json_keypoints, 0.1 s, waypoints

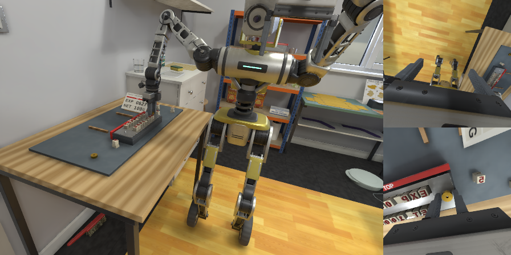R 81 -472 68, 0 0 -100, -100 8 0, 30. L 458 83 464, 0 0 -100, 0 -100 0, 110. Base. Camera 1000 20 491, -87 -24 -43, -31 95 9
{"right": {"points": [81.7, -472.0, 188.3, 106.3, -474.0, 68.3, 56.7, -470.1, 68.3]}, "left": {"points": [457.9, 83.2, 583.6, 457.8, 18.2, 463.6, 457.8, 148.2, 463.6]}, "base": [0.0, 0.0, 0.000]}

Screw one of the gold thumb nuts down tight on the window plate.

{"right": {"points": [81.3, -471.7, 187.6, 98.8, -454.2, 67.6, 63.7, -489.4, 67.7]}, "left": {"points": [457.7, 84.2, 584.0, 457.7, 19.2, 464.0, 457.7, 149.2, 463.9]}}
